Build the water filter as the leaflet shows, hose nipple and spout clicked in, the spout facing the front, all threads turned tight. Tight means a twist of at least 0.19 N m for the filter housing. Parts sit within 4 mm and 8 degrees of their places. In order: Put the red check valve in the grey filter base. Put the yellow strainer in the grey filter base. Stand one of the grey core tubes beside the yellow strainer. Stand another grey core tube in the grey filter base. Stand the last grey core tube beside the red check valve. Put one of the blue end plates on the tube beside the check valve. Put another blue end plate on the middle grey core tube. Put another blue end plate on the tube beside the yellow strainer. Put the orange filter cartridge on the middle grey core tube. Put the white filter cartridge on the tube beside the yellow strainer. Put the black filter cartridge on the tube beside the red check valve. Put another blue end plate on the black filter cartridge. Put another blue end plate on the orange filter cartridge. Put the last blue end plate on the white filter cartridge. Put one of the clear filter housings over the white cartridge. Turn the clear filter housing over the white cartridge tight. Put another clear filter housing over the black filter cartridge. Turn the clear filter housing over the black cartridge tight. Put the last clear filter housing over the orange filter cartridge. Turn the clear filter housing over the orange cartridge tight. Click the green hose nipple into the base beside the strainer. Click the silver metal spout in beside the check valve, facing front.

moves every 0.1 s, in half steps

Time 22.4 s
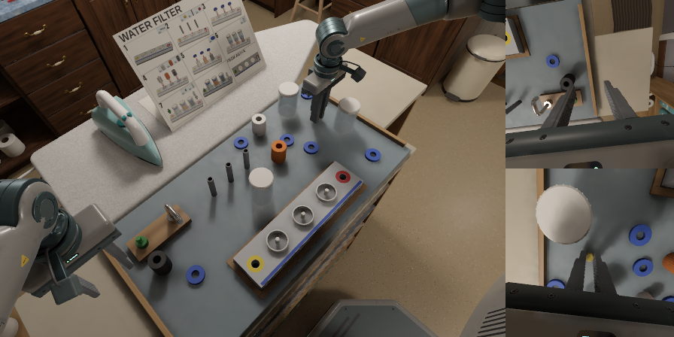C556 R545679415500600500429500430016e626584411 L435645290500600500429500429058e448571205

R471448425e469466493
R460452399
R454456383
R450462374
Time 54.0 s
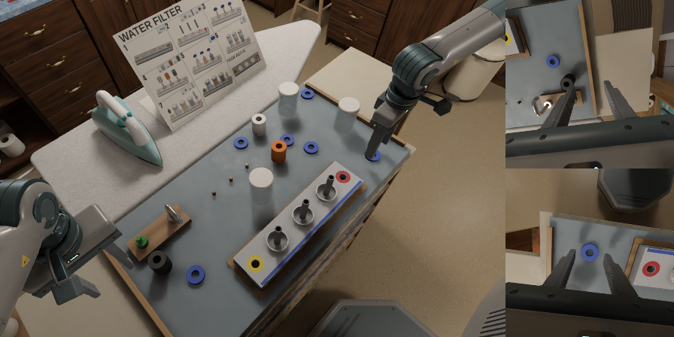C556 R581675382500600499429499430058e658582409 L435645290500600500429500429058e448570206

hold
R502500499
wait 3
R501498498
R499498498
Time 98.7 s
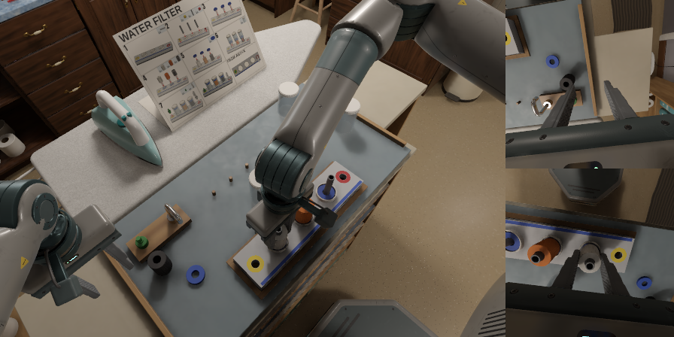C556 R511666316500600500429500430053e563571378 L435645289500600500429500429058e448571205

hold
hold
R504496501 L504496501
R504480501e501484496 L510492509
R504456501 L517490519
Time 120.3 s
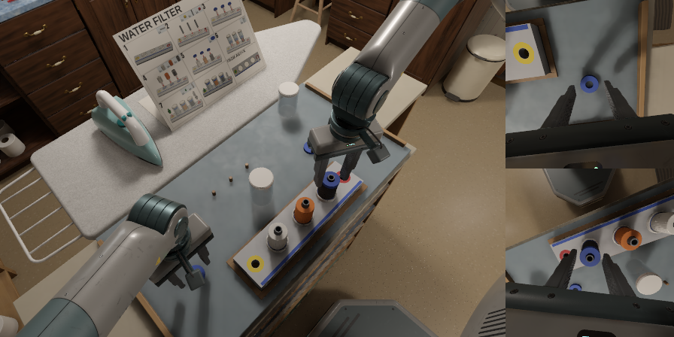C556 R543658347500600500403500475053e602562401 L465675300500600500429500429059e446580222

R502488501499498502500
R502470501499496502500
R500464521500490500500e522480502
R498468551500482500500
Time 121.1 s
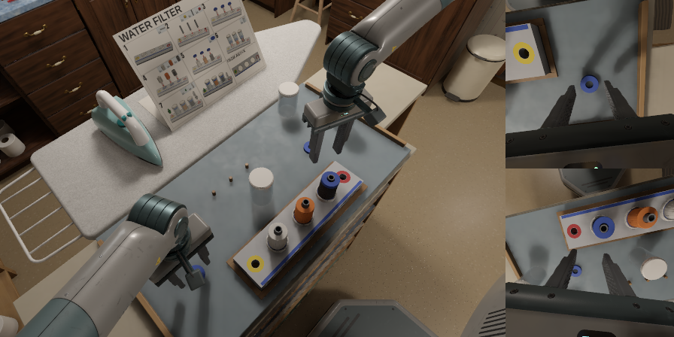C556 R540656365500600499410500457053e611564405 L465675300500600500429500429059e446580222

R493554621502470501500e534548520
R493564614502470501500e522552517
R495570600502470501500e513556514
R496574582502470501500e506552510
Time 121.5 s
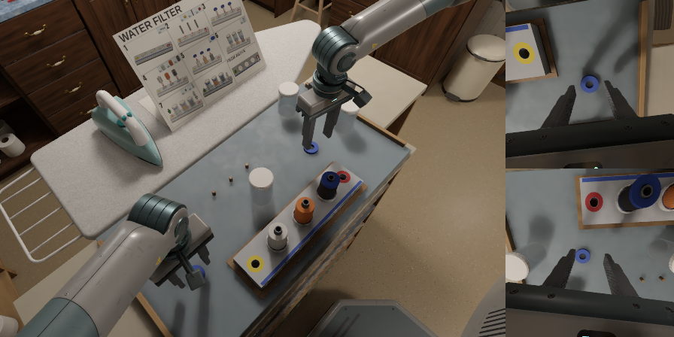C556 R539666383500600499418500443058e616571408 L465675300500600500429500429059e446580222

R498568560502470501500
R500556537502470501500
R500538516501474502500
hold
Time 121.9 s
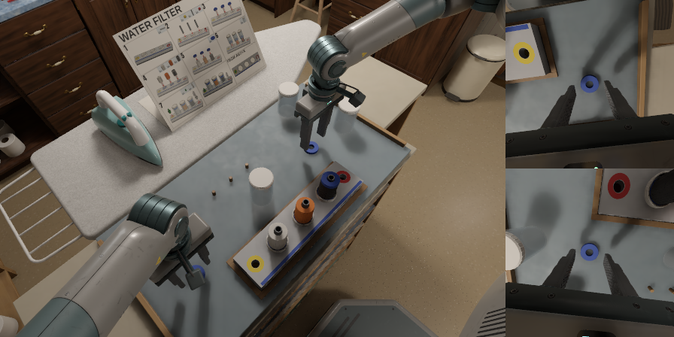C556 R538674389500600500427500431058e616578409 L465675300500600500429500429059e446580222

hold
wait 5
R501498498
hold
hold
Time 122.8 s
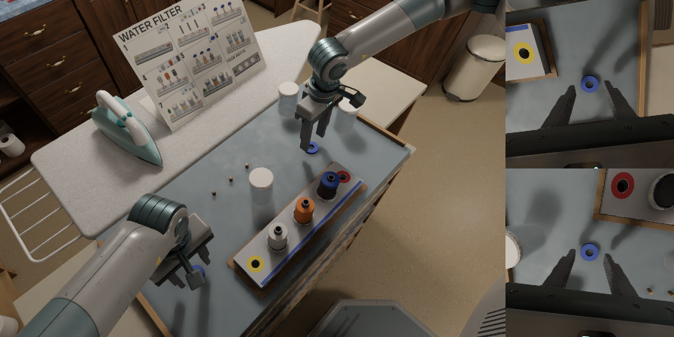C556 R538675389499600500429500430058e616578409 L465675300500600500429500429059e446580222

R501516498
R502532499
R502540499501500498500
R502534501
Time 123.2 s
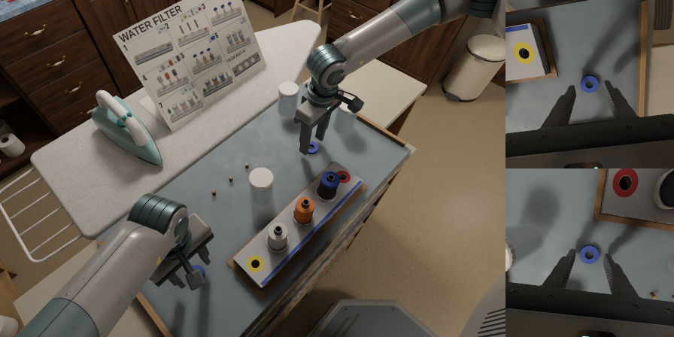C556 R538680389500600500429500430058e616581409 L465675300500600500429500429059e446580222

R502524499
R502514499
hold
hold
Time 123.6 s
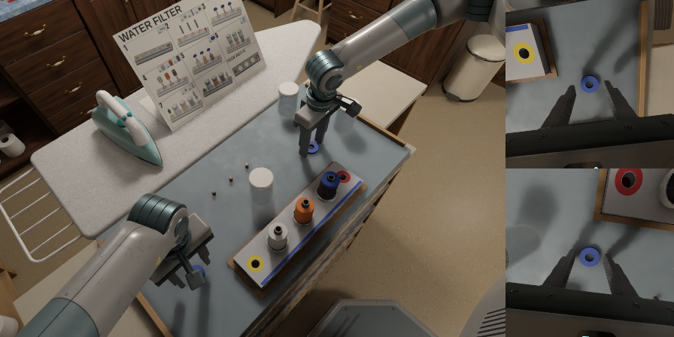C556 R538682389500600500429500430058e615582409 L465675300500600500429500429059e446580222

hold
R501498498500500500475
hold
hold
hold
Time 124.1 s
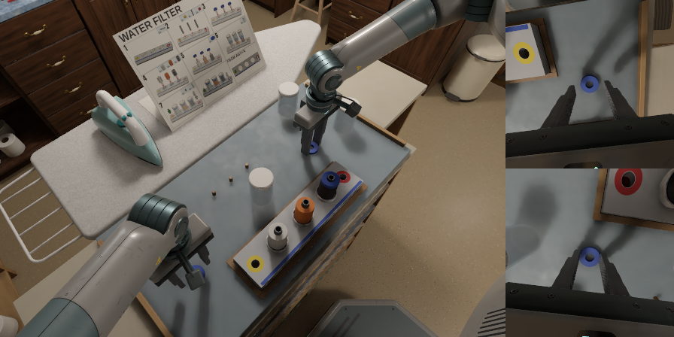C556 R538682389500600500429500430040e614583409 L465675300500600500429500429059e446580222

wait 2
R501478496499500502504
R500454492
R497426474e497458495
R493408452e486444490
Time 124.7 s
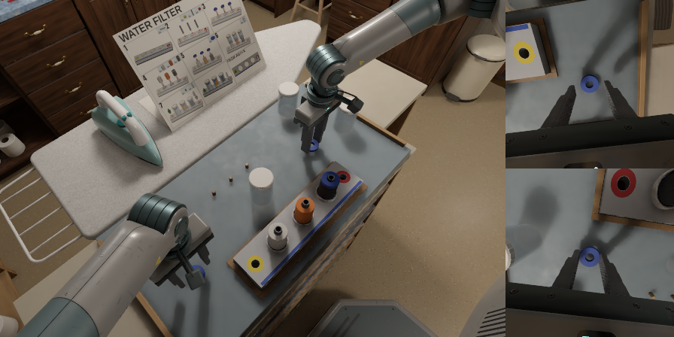C556 R538679388500600500429500430041e615580409 L465675300500600500429500429059e446580222

R486400425
R482398401
R479406384
R477414373
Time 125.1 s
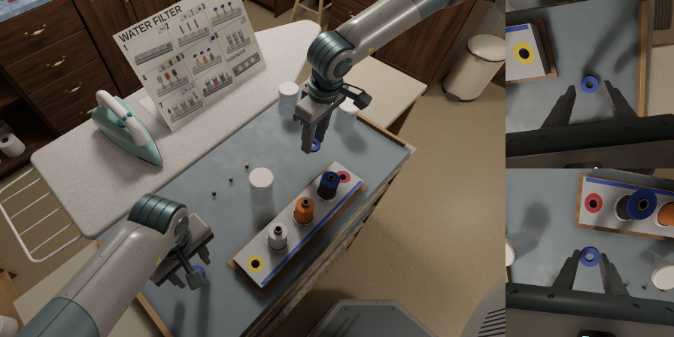C556 R535663377499600500429500430041e611570406 L465675300500600500429500429059e446580222

R475426366e425446464
R472436361e414448457
R472448357e406454451
R472462355e401462445
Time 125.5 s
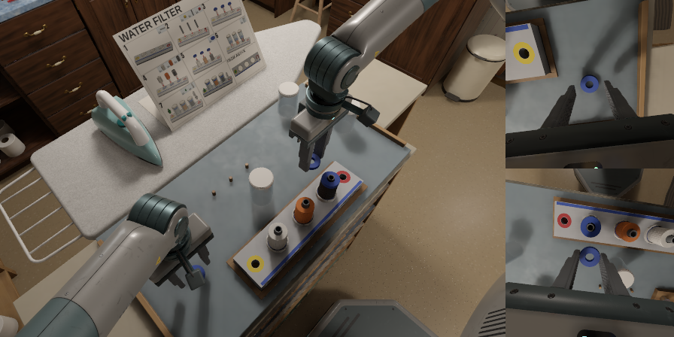C556 R531651353500600500429500430041e599561400 L465675300500600500429500429059e446580222

R475484366
R480504386
R487522420
R493528452
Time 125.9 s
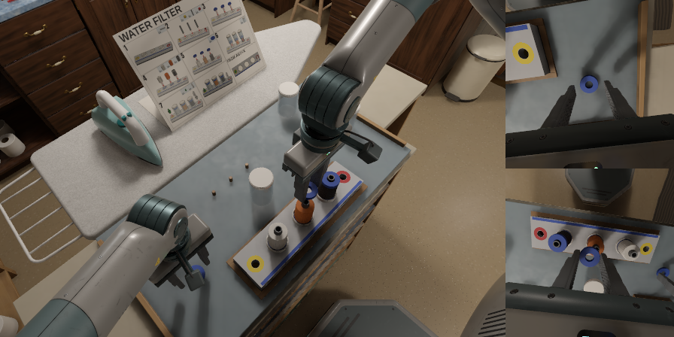C556 R527650334500600500429500430041e585558392 L465675300500600500429500429059e446580222

R500524477
hold
R503504497
hold
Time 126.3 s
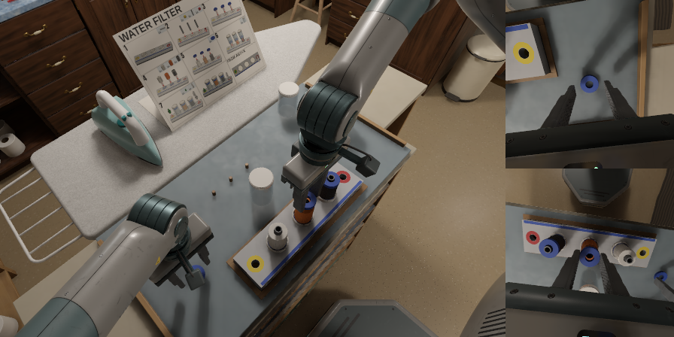C556 R527653332500600500429500430041e582560391 L465675300500600500429500429059e446580222

hold
hold
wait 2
R504498501
R506498502
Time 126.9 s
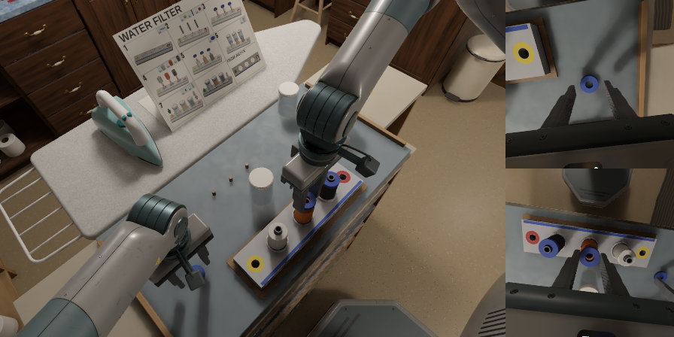C556 R527653332500600500429500430041e582560391 L465675300500600500429500429059e446580222

hold
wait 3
R502500501
R502504501
R502508501
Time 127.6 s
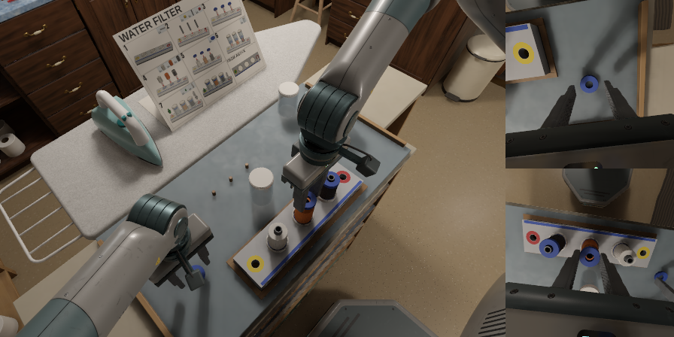C556 R527654332500600500429500430041e583560391 L465675300500600500429500429059e446580222

R502510499
R502510499
R502510499
R504510499
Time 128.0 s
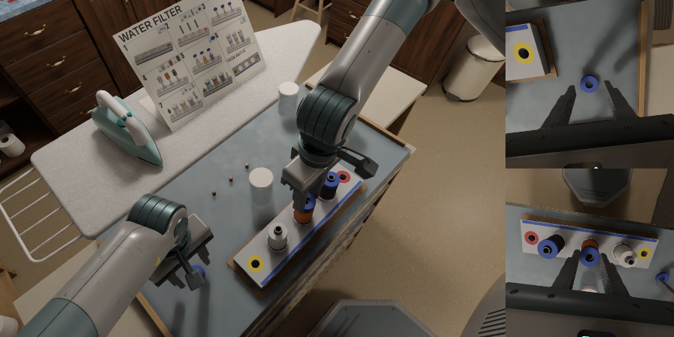C556 R527655332500600500429500430041e582561391 L465675300500600500429500429059e446580222

R504512501
R504512501
R502510501
R502506501
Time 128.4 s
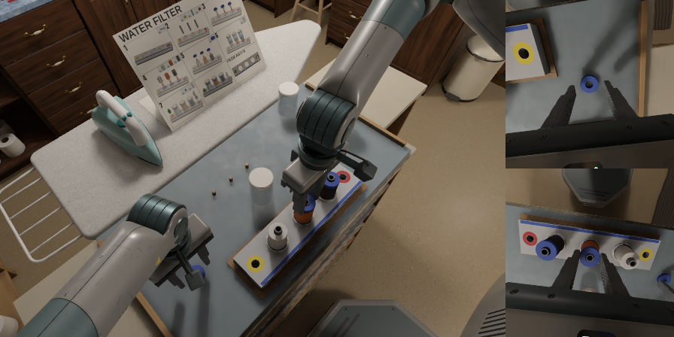C556 R527657332500600500429500430041e582563391 L465675300500600500429500429059e446580222

hold
hold
hold
R504500499500500500512
hold
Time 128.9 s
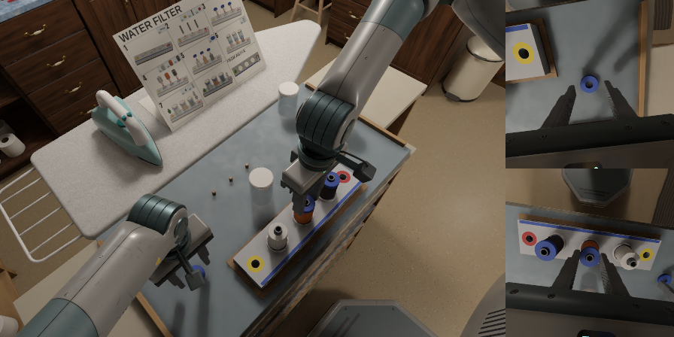C556 R527658332500600500429500430041e581563391 L465675300500600500429500429059e446580222

hold
hold
R502494501
R502478501500498500500
R502460509
